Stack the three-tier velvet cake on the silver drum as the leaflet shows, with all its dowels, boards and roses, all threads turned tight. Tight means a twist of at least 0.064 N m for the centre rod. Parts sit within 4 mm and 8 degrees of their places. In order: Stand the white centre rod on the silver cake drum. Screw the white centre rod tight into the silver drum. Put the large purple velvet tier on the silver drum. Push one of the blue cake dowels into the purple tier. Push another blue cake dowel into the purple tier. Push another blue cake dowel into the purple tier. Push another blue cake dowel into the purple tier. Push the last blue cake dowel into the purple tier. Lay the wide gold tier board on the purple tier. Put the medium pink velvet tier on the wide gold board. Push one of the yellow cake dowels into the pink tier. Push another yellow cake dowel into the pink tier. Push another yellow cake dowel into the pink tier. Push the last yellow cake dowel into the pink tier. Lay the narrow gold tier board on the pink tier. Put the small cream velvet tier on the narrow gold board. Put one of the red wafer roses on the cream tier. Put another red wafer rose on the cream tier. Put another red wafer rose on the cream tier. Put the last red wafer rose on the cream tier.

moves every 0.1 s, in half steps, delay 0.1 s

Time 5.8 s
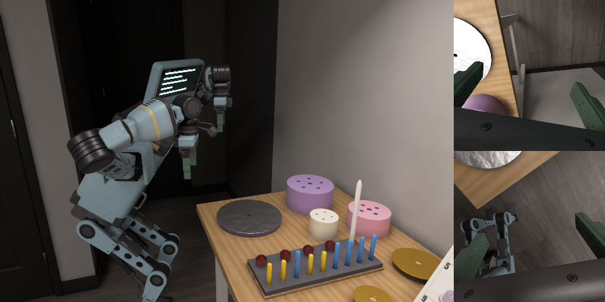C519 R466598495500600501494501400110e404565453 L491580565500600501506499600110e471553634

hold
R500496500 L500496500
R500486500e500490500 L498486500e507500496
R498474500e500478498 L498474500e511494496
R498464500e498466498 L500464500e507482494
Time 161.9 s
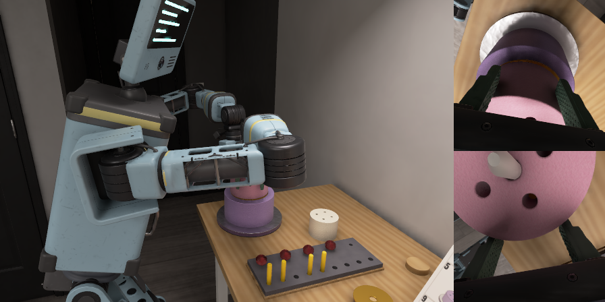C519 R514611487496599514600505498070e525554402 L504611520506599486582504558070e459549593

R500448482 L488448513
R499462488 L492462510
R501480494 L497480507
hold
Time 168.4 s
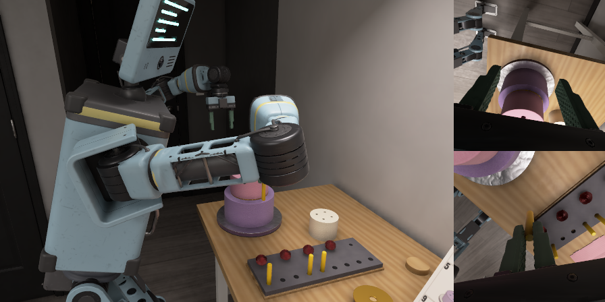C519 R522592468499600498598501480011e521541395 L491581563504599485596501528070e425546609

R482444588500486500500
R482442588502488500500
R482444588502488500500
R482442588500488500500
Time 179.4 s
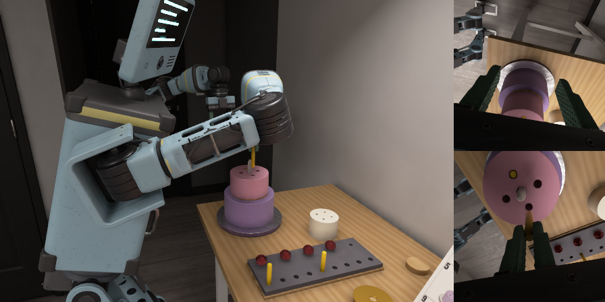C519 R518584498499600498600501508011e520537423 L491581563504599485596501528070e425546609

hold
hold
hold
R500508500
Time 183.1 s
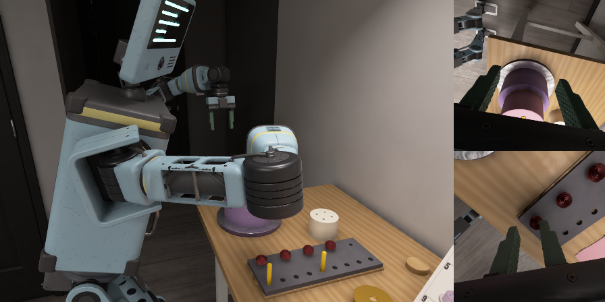C519 R521614441499600499596501472026e513553366 L491580563504599485596501528070e425546609

R506530403500518500500e441522414
R506530405500516500500
R507532417498514500500
R504538434498512500500
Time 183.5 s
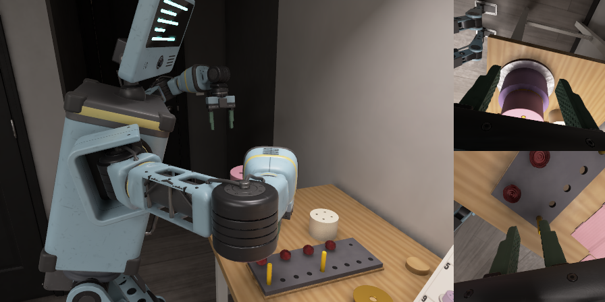C519 R522621421498600499592501460026e500558349 L491581562504599485596501528070e425546609

R502536463500508500500
R501532487
R502520500
hold
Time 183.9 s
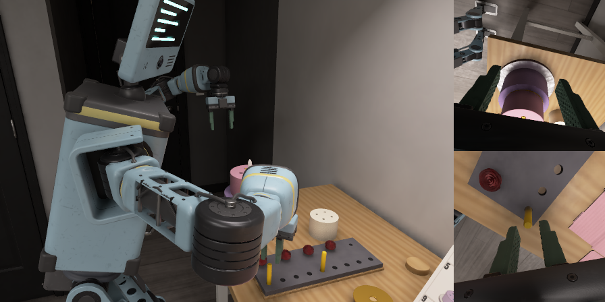C519 R522628416498600499590501457026e497561345 L491581563504599485596501528070e425546609

hold
hold
R498514500
R497528503
R497532503
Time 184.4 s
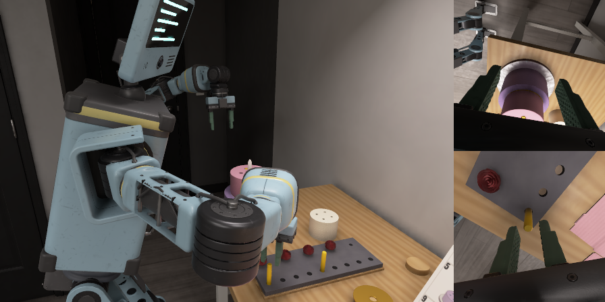C519 R522632416498600499590501457026e497562346 L491581563504599485596501528070e425546609

R498528500
R500516500
R500504500
hold
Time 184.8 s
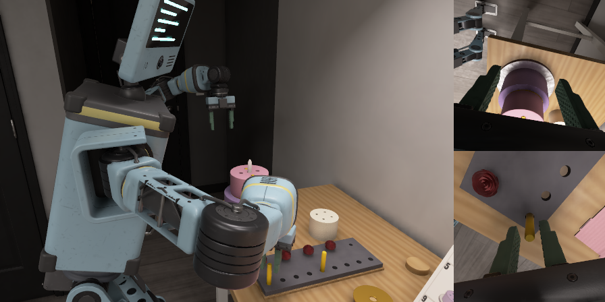C519 R522634416498600499590501457026e498563346 L491581563504599485596501528070e425546609

R500500500500500500495
hold
R500500500500500500495
hold
R500500500500500500495
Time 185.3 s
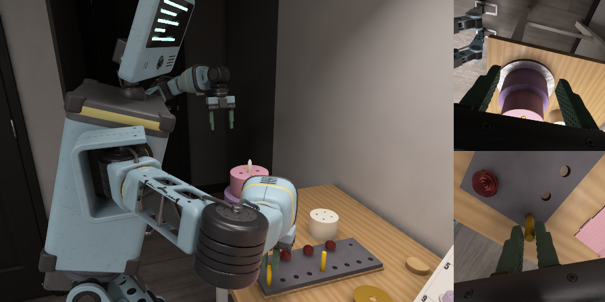C519 R522634416498600499590501457016e498563346 L491581563504599485596501528070e425546609

hold
R500500500500500500497
hold
R500500500500500500497
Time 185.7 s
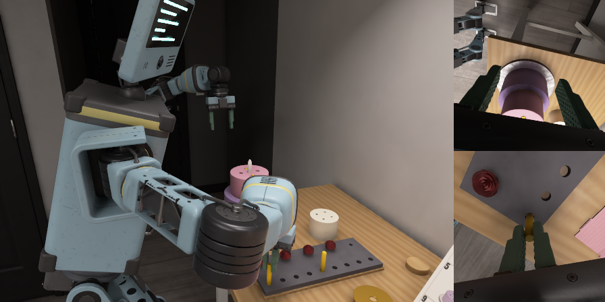C519 R522634416498600499590501457011e498563346 L491581563504599485596501528070e425546609

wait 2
R500484500
R500466500
R500444508500502500500e503476503
R499428523500506500500
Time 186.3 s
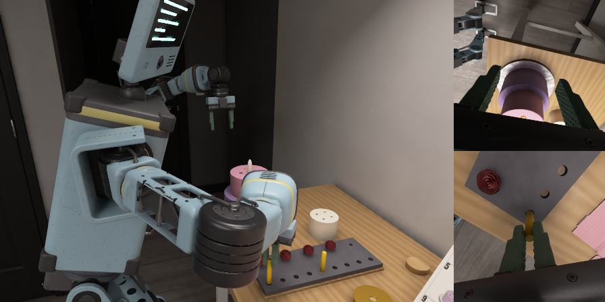C519 R522627417498600499590501456011e497560346 L491581563504599485596501528070e425546609

R499424545500510500500
R501426563498514500500
R501428571498516500500
R501428573500516500500e544454560
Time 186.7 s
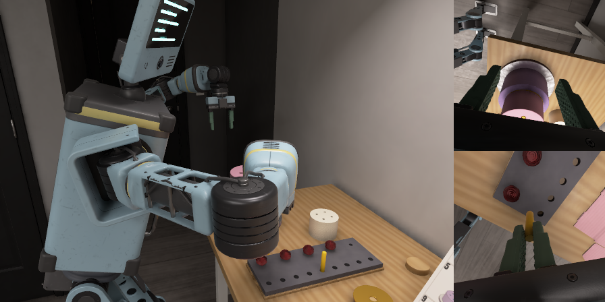C519 R522609431499600498585500447011e506553355 L491581563504599485596501528070e425546609

R501428573500516500500
R499426574500518500500
R499426574502518500500
R501430573502516500500
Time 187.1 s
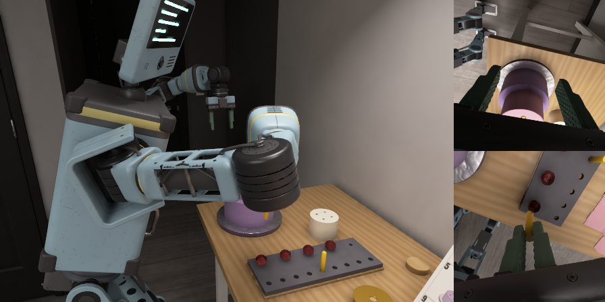C519 R522594446499600498578500437011e514543370 L491581563504599485596501528070e425546609

R500436578500516500500
R499442582500518500500e517456580
R500452588500518500500e512456585
R502464594500518500500
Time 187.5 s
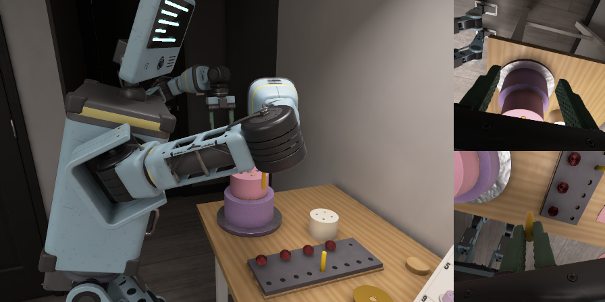C519 R523581464499600498568499427011e518533389 L491581563504599485596501528070e425546609

R501478600500518500500
R501486602502516500500
R499496600502516500500e498488595
R501500600502516500500e493492600
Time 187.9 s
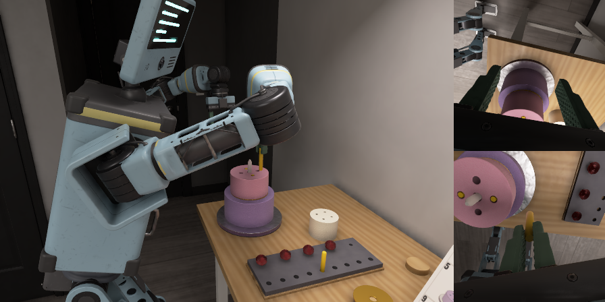C519 R523578486499600498558499419011e519530411 L491581563504599485596501528070e425546609

R500500598500516500500e486494597
R500508588500514500500
R502516565502510498500
R502530538502506498500
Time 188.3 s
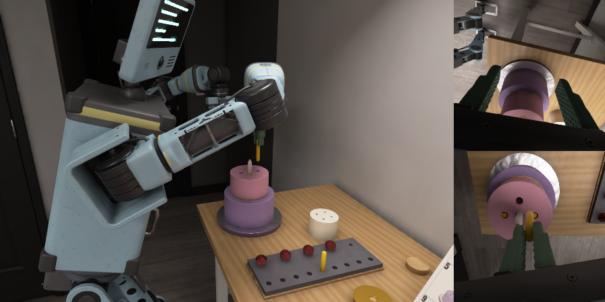C519 R523579505499600498549499413011e516530430 L491581563504599485596501528070e425546609

R501532516
R501530506
R500518500
R500506500
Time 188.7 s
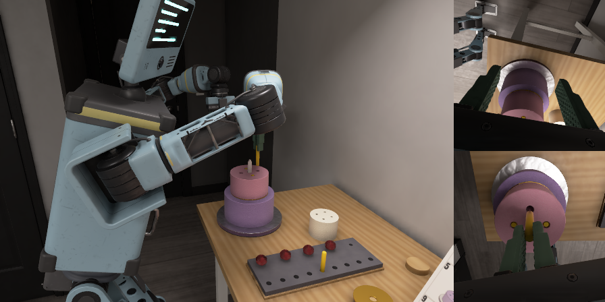C519 R523585507499600498548499413011e517533432 L491581563504599485596501528070e425546609

R500500500500502500500
hold
hold
R495508497
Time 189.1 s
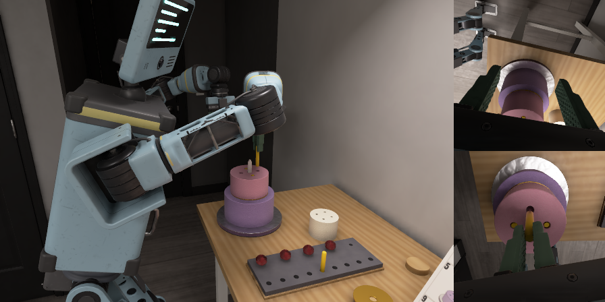C519 R523585507499600498548499412011e517533432 L491581563504599485596501528070e425546609

R491518494
R493522495
R498520498
R500520500
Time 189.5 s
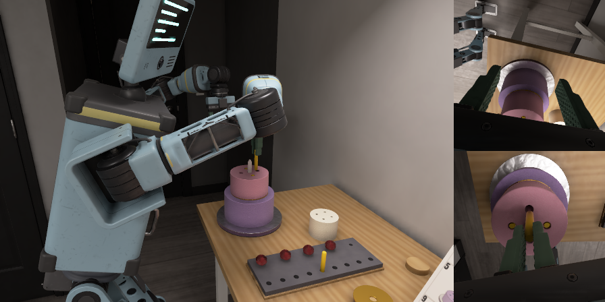C519 R522590507500600498548499412011e518535431 L491581563504599485596501528070e425546609

R500518500
R500518500
hold
hold
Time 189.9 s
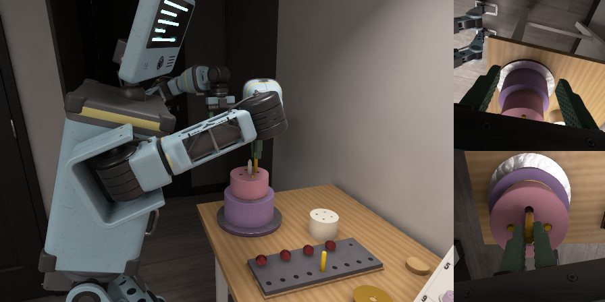C519 R522592506499600498548499412011e518536431 L491581563504599485596501528070e425546609

hold
hold
R500488500
R500472500e494482499
R500464502e491476504
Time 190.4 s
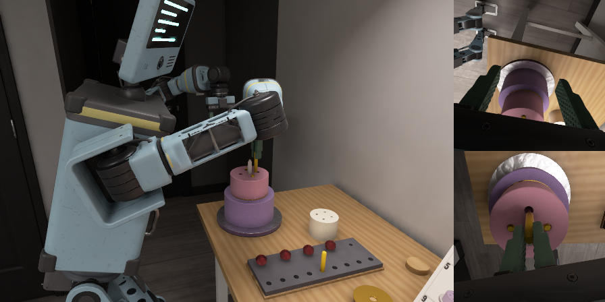C519 R522590506499600498548499412011e518535431 L491581563504599485596501528070e425546609

R498470500
R498488500
R502506500
R502510500
